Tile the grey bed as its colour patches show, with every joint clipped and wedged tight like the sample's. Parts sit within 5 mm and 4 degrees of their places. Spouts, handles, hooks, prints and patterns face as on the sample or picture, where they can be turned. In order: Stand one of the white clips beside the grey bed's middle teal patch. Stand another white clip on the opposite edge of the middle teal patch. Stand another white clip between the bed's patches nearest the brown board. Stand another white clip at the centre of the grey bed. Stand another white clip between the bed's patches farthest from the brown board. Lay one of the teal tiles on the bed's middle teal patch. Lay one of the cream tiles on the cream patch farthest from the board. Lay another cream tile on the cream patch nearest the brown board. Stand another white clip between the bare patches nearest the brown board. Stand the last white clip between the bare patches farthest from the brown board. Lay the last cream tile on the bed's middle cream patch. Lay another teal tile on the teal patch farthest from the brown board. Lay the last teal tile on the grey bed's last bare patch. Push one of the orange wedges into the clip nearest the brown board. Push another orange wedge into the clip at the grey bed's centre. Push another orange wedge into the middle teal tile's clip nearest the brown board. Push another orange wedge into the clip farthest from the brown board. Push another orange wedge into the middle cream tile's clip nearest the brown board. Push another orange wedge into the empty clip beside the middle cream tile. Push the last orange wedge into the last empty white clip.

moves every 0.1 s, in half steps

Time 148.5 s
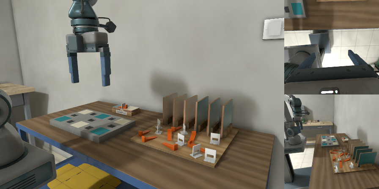C512 R463517383500600500583500444110e377440377

hold
B499500502
B498500509
B496500518
B494500529
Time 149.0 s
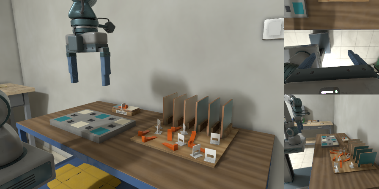C512 R462517385500600500585500447110e377440377

B491500538
B489500546
R499500501 B487499553
B486499559
B484499565
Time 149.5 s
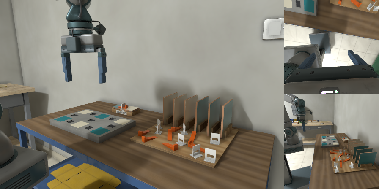C512 R456517395500600500593500464110e374440371

B483499570
B482499576
B481498580
B480498583
R500500500 B480498584
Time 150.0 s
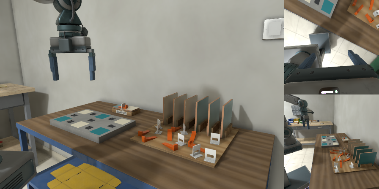C512 R443517407500600500600500492110e371440362

B480498584
B480498584
B480498582
B481498579
B482498576
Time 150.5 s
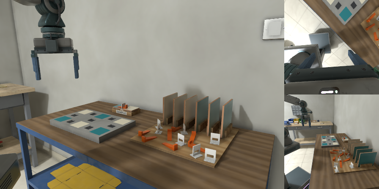C512 R426517416500600500597500522110e371440351

B483498572
B484498566
B485499560
B487499554
B489499547
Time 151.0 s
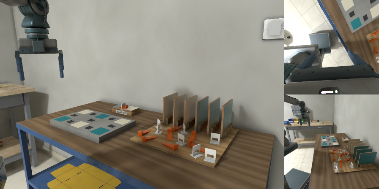C512 R412517419500600500590500544110e374440342

B491499540
R501500501 B492499531
B495499522
B497499513
R500500500 B498499504
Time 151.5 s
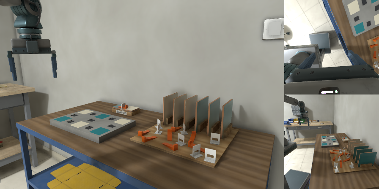C512 R407517419500600500586500551110e376440339

B493499494
B485500480
R503500497 B474500464
B464501448
R503498497 B456502437
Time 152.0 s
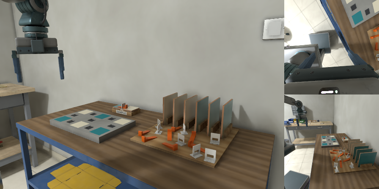C512 R421517405500600500590500543110e380440331

R503498497 B449503427
B444504422
B440505417
B438506415
B438506416
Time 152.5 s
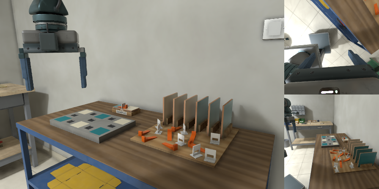C512 R450517362500600500599500517110e390440303

B439506420
B442505426
B447505433
B454504443
B463504454
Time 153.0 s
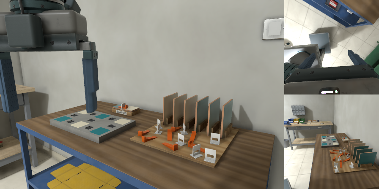C512 R465517317500600500600500491110e392440274

B472503467
R499500504 B481502480
B491502493
B502502496
B513502490
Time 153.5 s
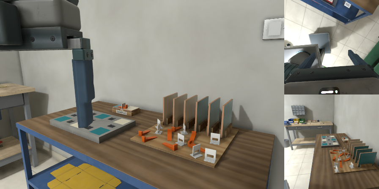C512 R466517308500600500599500486110e391440265

B524501478
B535500464
B544499453
B552498448
B559497444
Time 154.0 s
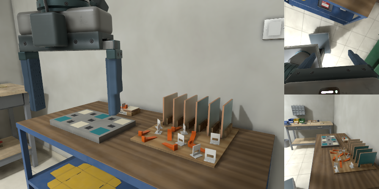C512 R475517320500600500597500475110e395440284

B564497440
B567496439
R501500499 B569495437
B569495437
B568495442
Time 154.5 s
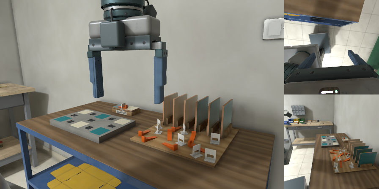C512 R491517335500600500590500457110e407440318

B564495446
B559496451
B551496459
B543497467
R499500499 B534497475
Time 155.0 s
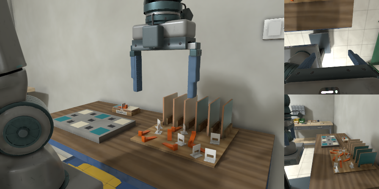C512 R509517346500600500581500441110e422440343

B524498485
R499500501 B512498494
hold
hold
hold
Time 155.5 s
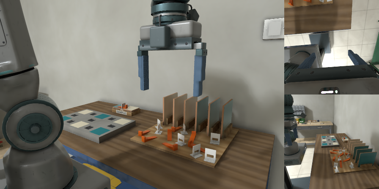C512 R512517349500600500580500440110e426440348

hold
hold
hold
R504504504500504500500 B500500500
R508508511500510500460
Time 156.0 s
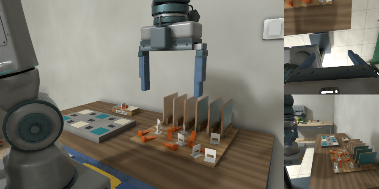C512 R512517349500600500578500438110e426440349

R518516521500524500460
R526526533500536500460
R540536547500550500460
R547544557500560500460
R552548561500566500487
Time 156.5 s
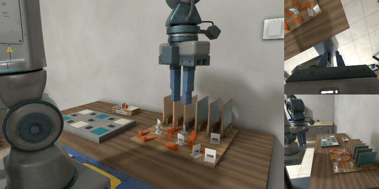C512 R522526361500600500546500411024e437439355

R552550564500568500500
R553550566500568500500
R553550566501568499500
R553550566500568497500
R553550566500568497500
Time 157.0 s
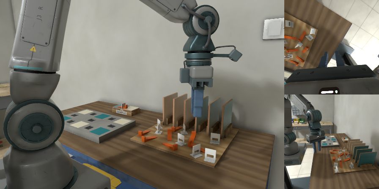C512 R536540378500600500486500401024e456441367

R554554567500562500500
R556556569500556500500
R553552566501542499500
R546548559501528499500
R536540546501516499500
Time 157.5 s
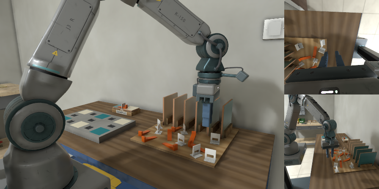C512 R549553395499600500448500414024e474449382

R528534537
R517524523
R508516509
R503508503
hold
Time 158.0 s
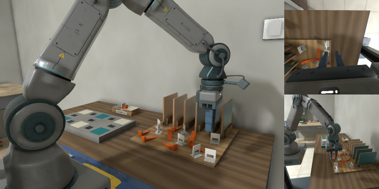C512 R553558399500600500447500415024e479453386

hold
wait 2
R501506501
R504516507
R510532513
R512544519
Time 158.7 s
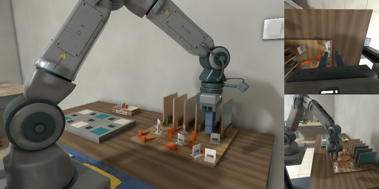C512 R553562400500600500447500415024e481455388

R514552520
R512554519500498500500
R510548516
R507540510
R503526506
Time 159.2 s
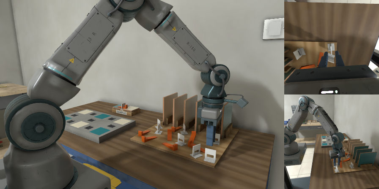C512 R556575405500600500448500415024e488462393

R501516501
R500506500
hold
hold
R500500500
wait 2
R501508499
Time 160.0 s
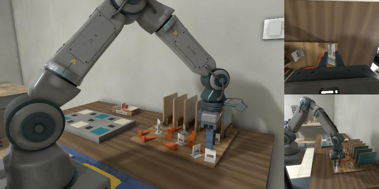C512 R557577405500600500448500415024e489463393

R501518499
R501528499
R500530500
R500526500
R500518500
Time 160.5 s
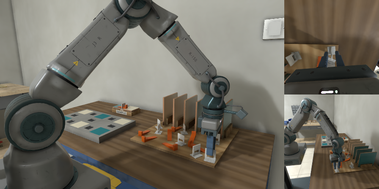C512 R557583405500600500448500415024e492466394

hold
R500502500
R500500500500500500476
hold
hold
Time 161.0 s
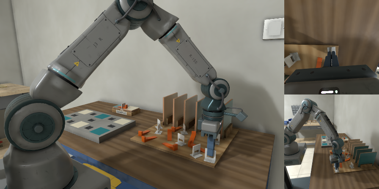C512 R557584405500600500448500415002e493466395

hold
hold
hold
R499488501
R499472501
R497450503
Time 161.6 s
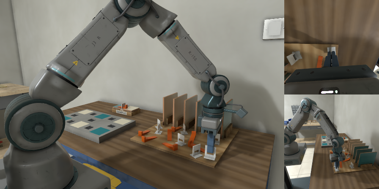C512 R557580405500600500448500415002e492465394

R493434507499496501500
R474430525499488501500
R453440546500480500500
R436464566500474500500
R427484574500470500500
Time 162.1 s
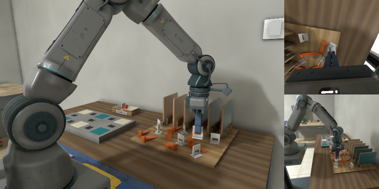C512 R546566416500600500462500407002e480457393

R423498578500468500500
R421502580500466500500
R424504580500466500500
R424504580501468501500
R421504580501468501500
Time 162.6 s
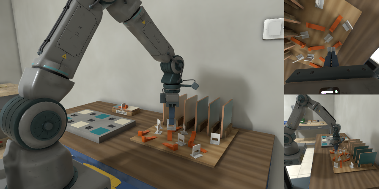C512 R525567437500600500492500400002e470454398

R421504580500468500500
R421504580500466500500
R421504580500466500500
R421502580501468501500
R423502581501468501500
